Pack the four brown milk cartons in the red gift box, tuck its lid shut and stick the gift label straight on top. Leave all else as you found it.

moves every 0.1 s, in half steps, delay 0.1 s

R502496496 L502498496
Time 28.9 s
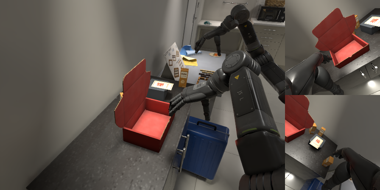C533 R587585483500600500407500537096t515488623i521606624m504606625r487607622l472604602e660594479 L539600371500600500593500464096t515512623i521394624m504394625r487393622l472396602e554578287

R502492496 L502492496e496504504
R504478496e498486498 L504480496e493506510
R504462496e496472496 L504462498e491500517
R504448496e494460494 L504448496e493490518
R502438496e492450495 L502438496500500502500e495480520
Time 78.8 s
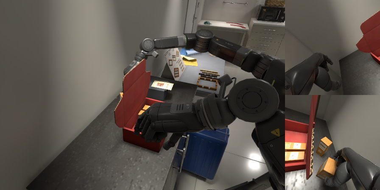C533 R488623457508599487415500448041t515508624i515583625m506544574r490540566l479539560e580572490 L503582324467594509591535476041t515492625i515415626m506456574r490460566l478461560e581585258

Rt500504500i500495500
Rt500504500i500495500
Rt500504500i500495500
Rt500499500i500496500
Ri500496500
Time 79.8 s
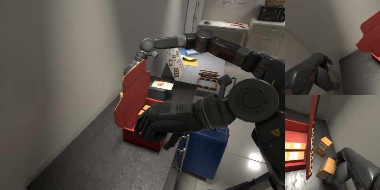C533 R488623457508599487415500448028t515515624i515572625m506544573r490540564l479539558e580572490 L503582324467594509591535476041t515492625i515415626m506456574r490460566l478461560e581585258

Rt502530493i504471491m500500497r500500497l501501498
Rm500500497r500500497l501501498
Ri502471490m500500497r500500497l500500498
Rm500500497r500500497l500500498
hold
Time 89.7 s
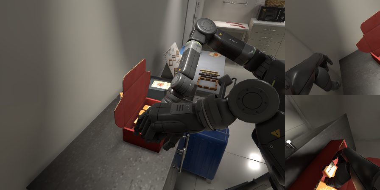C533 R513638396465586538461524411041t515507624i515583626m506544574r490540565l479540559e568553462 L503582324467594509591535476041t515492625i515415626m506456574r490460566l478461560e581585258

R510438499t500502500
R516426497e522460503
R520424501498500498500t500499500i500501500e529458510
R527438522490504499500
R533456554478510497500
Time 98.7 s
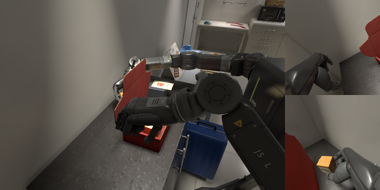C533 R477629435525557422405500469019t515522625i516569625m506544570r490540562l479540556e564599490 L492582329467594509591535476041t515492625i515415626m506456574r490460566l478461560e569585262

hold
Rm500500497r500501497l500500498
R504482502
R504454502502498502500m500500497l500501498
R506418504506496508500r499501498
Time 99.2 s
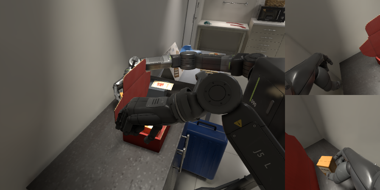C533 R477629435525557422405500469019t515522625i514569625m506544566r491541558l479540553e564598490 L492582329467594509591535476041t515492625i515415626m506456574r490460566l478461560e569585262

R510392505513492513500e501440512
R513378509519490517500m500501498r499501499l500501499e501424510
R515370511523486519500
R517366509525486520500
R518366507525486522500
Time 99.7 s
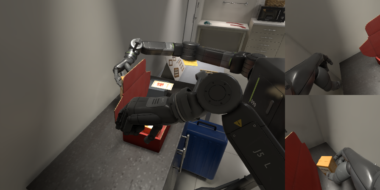C533 R478605437524569432408494462020t515522625i514569625m506545562r490542556l478542551e565584492 L492582329467594509591535476041t515492625i515415626m506456574r490460566l478461560e569585262

R522364503525484522500e499420484
R528366496528482524500e501418480
R537368488530482526500e503418480
R545372477534482528500e509420479
R552378467536480532500e515422479
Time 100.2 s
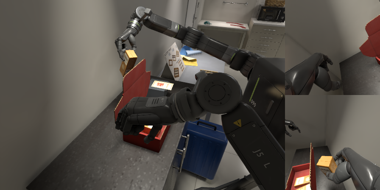C533 R484573438516586452416487448020t515522625i514569625m506545562r490542556l478542551e566565489 L492582329467594509591535476041t515492625i515415626m506456574r490460566l478461560e569585263

R561388452538476534500e519424479
R570406436540476536500
R579428419542476535500
R584460407542476535500
R586492399540476536500t501529490i505471489r500501500
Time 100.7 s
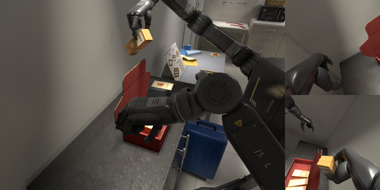C533 R498549426495599485431485429020t516522625i514569625m506545562r490542556l478542551e571548485 L492582329467594509591535476041t515492625i515415626m506456574r490460566l478461560e569585262

R578522399536478532500e515470489
R568548402532480528500e509474485
R557570410530482524500
R547586417525484520500
R536598428521488519500
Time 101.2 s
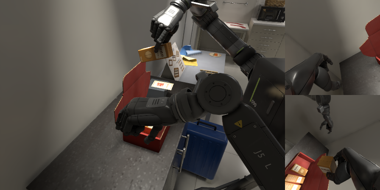C533 R514556402469594512449494414020t515522624i514569625m506545562r490543556l478542551e573540482 L492582329467594509591535476041t515492625i515415626m506456574r490460566l478461560e569585263

R524608436517490517500
R511614449515490515500e472512472
R500620460513490511500e468518470
R488622473511492509500
R479620483508494507500
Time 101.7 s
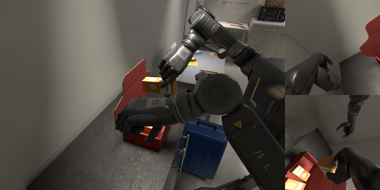C533 R518583388455586523457502410020t515522624i514569625m506545562r490543556l478542551e567542475 L492582329467594509591535476041t515492625i515415626m506456574r490460566l478461560e569585263

R468618494506496508500
R462612504504496506500e465556486
R464598508504496504500e471552490
R470574508502498504500e480540493
R482546505
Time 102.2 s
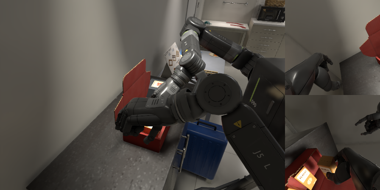C533 R509612386450583526460505408020t515522624i514569625m506545562r490543556l478542551e558555471 L492582329467594509591535476041t515492625i515415626m506456574r490460566l478461560e569585263

R494518504
hold
R502496502
hold
R500502502502500502500t501527492i505472490
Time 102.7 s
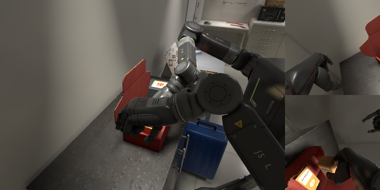C533 R507618386449582526460505408020t515522624i515569625m506545562r490543556l478542551e556558471 L492582329467594509591535476041t515492625i515415626m506456574r490460566l478461560e569585263

R498522502t500524494i504475492
R496546504t500522495i503477493
R494560504t501520495i503479494
R494560504t501520495i503480494
R498546504t501519495i503481494
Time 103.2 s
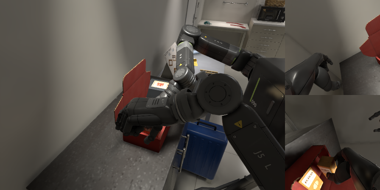C533 R506626387449582527460506408020t514522625i515569626m506545562r490543556l478542551e554563470 L492582329467594509591535476041t515492625i515415626m506456574r490460566l478461560e569585263

R503532510i502481495
R509514517t501518496i502482495
R512504525
R516498529e514492527
R514498529
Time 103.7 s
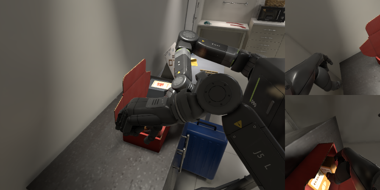C533 R506634389449581527460506408020t514522624i516569626m506545562r490543556l478542551e554569472 L492582329467594509591535476041t515492625i515415626m506456574r490460566l478461560e569585263

R507498512510500495500
R498500492517500491500
R493506480523500491500
R495514482521500491500
R497520488520500493500t502517496i502483495
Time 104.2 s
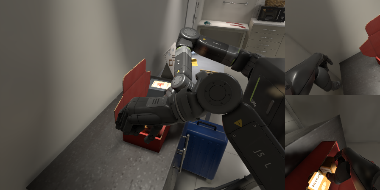C533 R506635391452581534461516409020t514522624i516569626m506545562r490543556l478542551e553565469 L492582329467594509591535476041t515492625i515415626m506456574r490460566l478461560e569585263

R500518494516500493500
R502512498510500497500
Rt501517496
hold
hold
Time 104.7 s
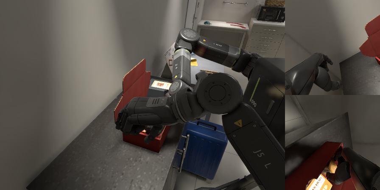C533 R506638389456579543462527412021t515521624i515569626m506545562r490543556l478542551e551564461 L492582329467594509591535476041t515492625i515415626m506456574r490460566l478461560e569585263

R502498500t500513498i501487497
R502496502t500504499i500496499
Rt500499500i500501500
R502492504t500499500
R502488504t500499500i501502500
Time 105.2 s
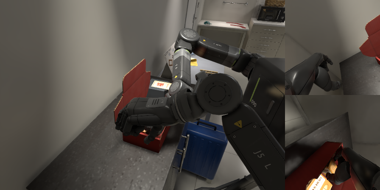C533 R506638389456579543462527412023t515519625i515570626m506545562r490543556l478542551e551564462 L492582329467594509591535476041t515492625i515415626m506456574r490460566l478461560e569585263

R502482502t500499500i501502500
R502474502t499496500i500506500m500499502r500499501l500499501
R504464500i499507500m500499506r500498504
R506450500t500498499i499508499l500499504
R510438495i499506499m500500506r500499507e514458499
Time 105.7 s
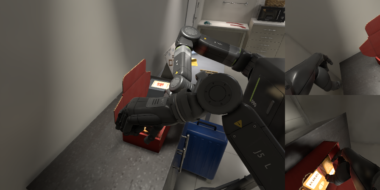C533 R506633390455578543462527412030t515515625i515576626m506544566r490541559l478541552e552562462 L492582329467594509591535476041t515492625i515415626m506456574r490460566l478461560e569585263

R516428497t500501500i500501500m500500506l501499506
R520424501498502498500t500497500i500502500m500500505r500500504l501499504
R523442523490504497500t500494500i500504500r500500502l501499504
R523462553482508495500
R527474584472512494500m500500501r500500501
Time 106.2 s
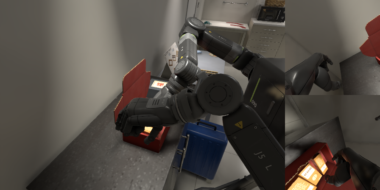C533 R510618391457581541461524411037t515512624i515583625m506544573r490540565l479539559e556553465 L492582328467594509591535476041t515492625i515415626m506456574r490460566l478461560e569585263

R532470604463514492500
R537466612457514491500e593532643
R539462612457514491500e608538634
R539460612457516491500e620548621
R537462612457516491500e627558604
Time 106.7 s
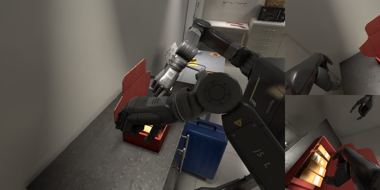C533 R518610415466593517451498413039t515510624i515584625m506544574r490540566l479539560e575559497 L492582329467594509591535476041t515492625i515415626m506456574r490460566l478461560e569585263

R535462612457516489500e630560586
R535462612459514488500e630556568
R535464610459514490500
R532468602463514492500
R525474583469512492500
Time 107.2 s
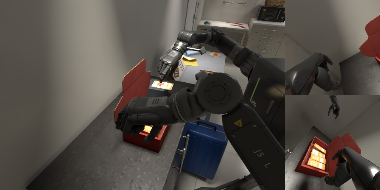C533 R527602441474596486440473425039t515510624i515584625m506544574r490540566l479539560e607574517 L492582329467594509591535476041t515492625i515415626m506456574r490460566l478461560e569585263

R518482559480508493500
R508490530488504497500
R503496510
hold
hold
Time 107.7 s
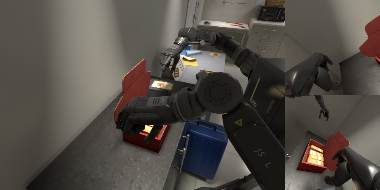C533 R530599451476594475435465432039t515510624i515584625m506544574r490540566l479539560e620580520 L492582329467594509591535476041t515492625i515415626m506456574r490460566l478461560e569585263

hold
B499502496
B494510484
B487520466
B480530450
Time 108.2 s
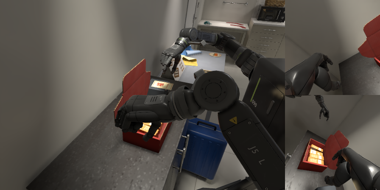C533 R533599453476594475433465434039t515510624i515584625m506544574r490540566l479539560e623580518 L491582332467594509590534473041t515492625i515415626m506456574r490460566l478461560e568585262

B476537439
B474542434
B475542433
B477537438
B481530450
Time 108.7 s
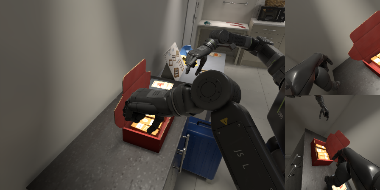C533 R563598448470594482420465451039t515510624i515584625m506544574r490540566l479539560e662580496 L495581340470594517581535453041t515492625i515415626m506456574r490460566l478461560e553585257

B487520466
B494510483
hold
hold
hold
